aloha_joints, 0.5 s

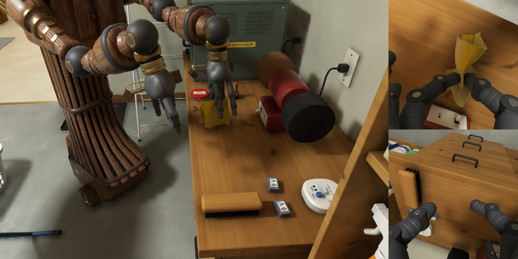R joints 60 -3 60 0 -100 -148, 786 -200 164, 34 4 -94, -82 50 -28, 44, tips 0 -31 145, 23 102 129, 0 30 147, -23 103 129. L joints 76 -17 20 -3 -92 -12, 757 27 115, 8 -4 -100, -88 47 -9, 1, tips 0 21 144, 23 -78 145, 0 2 145, -23 -78 145. Torso joints 679. Camera 1242 -628 600, -54 60 -59, 75 66 -1
[1.325, -0.295, 0.355, -0.055, -1.606, -0.210, 0.01, 0.000, 0.021, 0.144, 0.023, -0.078, 0.145, 0.000, 0.002, 0.145, -0.023, -0.078, 0.145, 1.043, -0.050, 1.054, 0.001, -1.745, -2.584, 0.34, 0.000, -0.031, 0.145, 0.023, 0.102, 0.129, 0.000, 0.030, 0.147, -0.023, 0.103, 0.129, 0.679]

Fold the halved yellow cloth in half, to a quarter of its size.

[1.360, -0.247, 0.225, -0.036, -1.515, -0.249, 0.00, 0.000, 0.018, 0.143, 0.023, -0.078, 0.145, 0.000, 0.007, 0.142, -0.023, -0.078, 0.145, 1.043, -0.050, 1.054, 0.001, -1.745, -2.584, 0.34, 0.000, -0.031, 0.145, 0.023, 0.102, 0.129, 0.000, 0.030, 0.147, -0.023, 0.102, 0.129, 0.679]
